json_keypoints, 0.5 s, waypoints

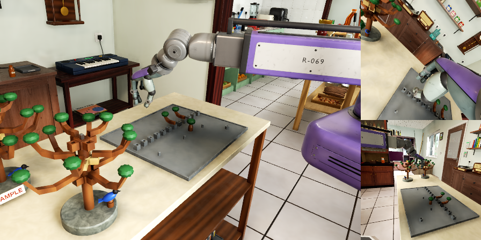R 578 379 220, 9 -3 -100, 94 34 7, 20, tips 15 30 122, 24 65 123, 7 65 123, -8 32 78, -18 32 70. Base. Camera -132 765 531, 72 -55 -42, -59 -81 5
{"arm": {"points": [567.0, 382.6, 339.1, 559.0, 371.8, 218.2, 596.9, 385.6, 221.2], "thumb": [15.4, 29.5, 121.8], "index": [23.5, 65.3, 123.0], "middle": [6.5, 64.8, 122.6], "ring": [-8.2, 31.6, 78.2], "little": [-18.0, 32.2, 70.3]}, "base": [0.0, 0.0, 0.000]}

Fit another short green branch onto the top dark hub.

{"arm": {"points": [633.4, 273.4, 272.5, 619.5, 275.2, 151.6, 656.4, 258.9, 153.9], "thumb": [15.5, 29.4, 121.8], "index": [23.5, 65.8, 122.6], "ring": [-8.2, 31.5, 77.7], "little": [-17.8, 31.9, 70.3]}, "base": [0.1, -0.2, 0.000]}
